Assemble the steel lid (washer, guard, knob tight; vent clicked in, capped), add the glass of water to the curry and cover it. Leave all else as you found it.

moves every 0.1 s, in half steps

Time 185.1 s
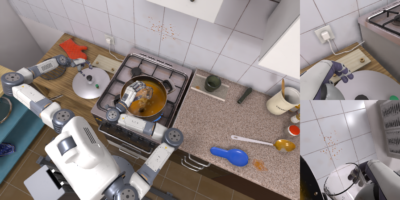C564 R495738381574549546502430571059t519511624i520584625m504585625r487586622l473581610e536734310 L395794451530594483450500414060t515491624i524416625m506415625r490460566l479461559e335714373

hold
hold
hold
Rt497539490
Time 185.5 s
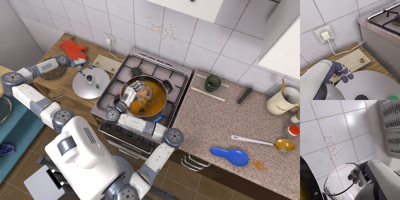C564 R495738381574549546502430571059t519511624i520584625m504585625r487586622l473581610e536734310 L395794451530594483450500414060t515491624i524416625m506415625r490460566l479461559e335714373

R501498498501500504500
R505494497506500518500
R509488496510500532500
R516484496515500543500
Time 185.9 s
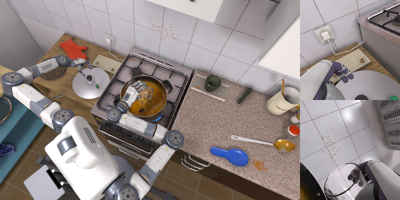C564 R495737381568556548511428569059t518511624i520584625m504586625r487586622l473581610e537737309 L395794451530594483450500414060t515491624i524416625m506415625r490460566l479461559e335714373

R518484494518500550500e513536476
R520484495519500553500e511538476
R520484493519502553500t497539490i501481498e509542475
R520486493519502553500e505546474
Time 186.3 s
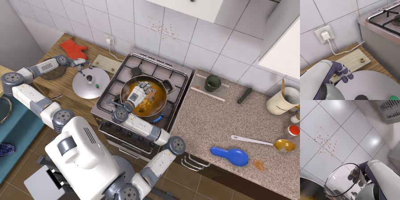C564 R499734380541571557541430558059t517511624i520584625m504586625r487586622l473582610e539746304 L395794451530594483450500414060t515491624i524416625m506415625r490460566l479461559e335714373

R525486490519500553500e506548469
R537486485518500550500e513548458
R549486478518500550500e518548449
R559484474519500551500e517548443
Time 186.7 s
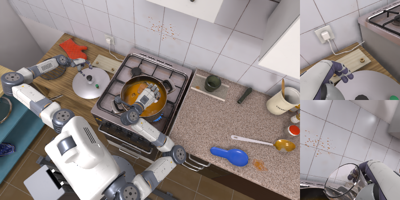C564 R506732377514573566565443550059t516511624i520584625m504586625r487587622l473582609e541756296 L395794451530594483450500414060t515491624i524416625m506415625r490460566l479461559e335714373

R561488473519500553500e517550438
R563488473519502553500e510548439
R563490475518502550500e507544442
R568492477516502542500
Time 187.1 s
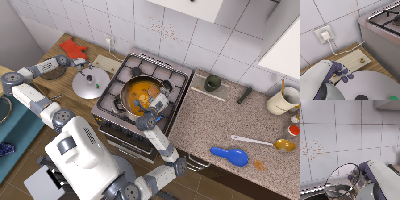C564 R518729372488564576583464543059t515511624i520584625m504586625r487587622l473582609e543766283 L395794451530594483450500414060t515491624i524416625m506415625r490460566l479461559e335714373

R578494480512502532500
R593496479507502520500
R607500479505504512500t501539490i500482498l499499500
R615500479504504509500e529498431
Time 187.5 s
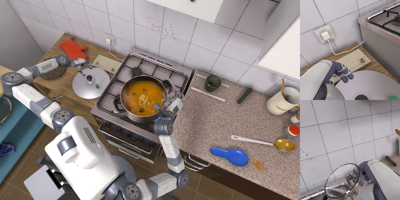C564 R538729368481558579588474540059t515511624i520584625m504586625r487587622l473583609e546770270 L395794451530594483450500414060t515491624i524416625m506415625r490460566l479461559e335714373

R615500479504504509500e525494436
R615500481504504507500e522492442
R613502481504506507500e518492449
R613500481504506507500
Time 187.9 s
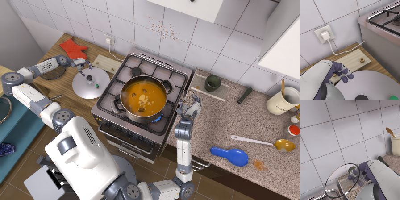C564 R561729364480554582591479536059t515511624i520584625m504586625r487587622l472582609e551768258 L395794451530594483450500414060t515491624i524416625m506415625r490460566l479461559e335714373

R615498481504504509500
R615500481504504509500
R615500479504506509500t502539490l500498500
R613500481504506507500
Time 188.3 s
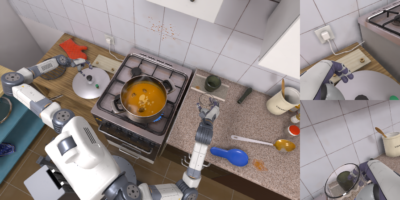C564 R584729360479551584593484533059t515511624i520584625m504586625r487587622l472582609e554765252 L395794451530594483450500414060t515491624i524416625m506415625r490460566l479461559e335714373

R613500481504504507500
R615500481504504509500
R615500481504506509500
R615500481504506509500
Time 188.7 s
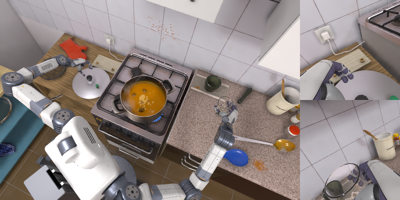C564 R608729357478547586595489530059t515511624i520584625m504586625r487587622l472582609e557760252 L395794451530594483450500414060t515491624i524416625m506415625r490460566l479461559e335714373

R613504481504506507500
R611510480504506509500
R602526482504504509500
R580550488502504507500
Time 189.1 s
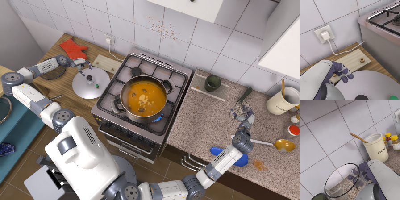C564 R630733353477543587596495528059t515511624i520584625m504586625r487587622l472582609e560753256 L395794451530594483450500414060t515491624i524416625m506415625r490460566l479461559e335714373

R554574492
R526588497500502500500
R509592498
R502586501t503539490l500497500
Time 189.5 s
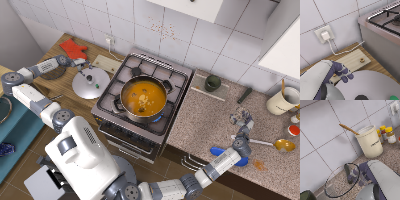C564 R635751352477542588596495527059t515511624i520584625m504586625r487587622l472582609e558757258 L395794451530594483450500414060t515491624i524416625m506415625r490460566l479461559e335714373

R500572500
R498552499
R498532499
R501522498
